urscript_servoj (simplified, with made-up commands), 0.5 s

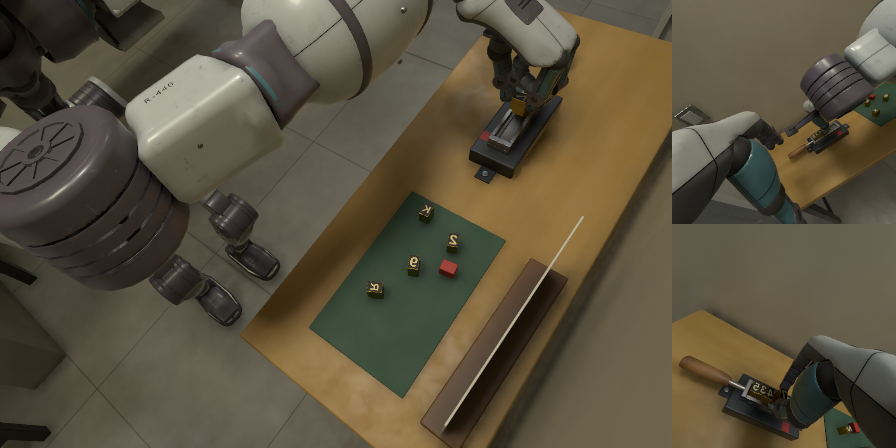R joints 136 -14 -92 76 62 -91 94, 704 398 87, 3 1 -100, 100 -7 2, 5, tips 22 41 153, 24 76 154, 9 56 79. L joints 85 108 -26 120 100 -71 22, 537 526 253, 0 0 -100, -100 0 0, 119, tips 21 14 152, 30 -128 154, 6 -130 154. Torso joints 288. Camera 851 -45 582, -41 26 -87, 76 62 -18
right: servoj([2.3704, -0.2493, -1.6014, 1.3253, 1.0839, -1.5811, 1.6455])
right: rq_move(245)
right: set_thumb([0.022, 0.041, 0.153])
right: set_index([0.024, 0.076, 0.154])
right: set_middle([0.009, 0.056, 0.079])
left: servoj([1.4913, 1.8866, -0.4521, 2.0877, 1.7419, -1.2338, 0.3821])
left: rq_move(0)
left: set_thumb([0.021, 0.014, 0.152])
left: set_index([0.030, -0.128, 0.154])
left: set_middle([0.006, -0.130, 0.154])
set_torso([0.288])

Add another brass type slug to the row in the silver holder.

right: servoj([2.3510, -0.2564, -1.6123, 1.3161, 1.0670, -1.5657, 1.6424])
right: rq_move(255)
right: set_thumb([0.023, 0.053, 0.149])
right: set_index([0.026, 0.064, 0.150])
left: set_index([0.030, -0.129, 0.154])
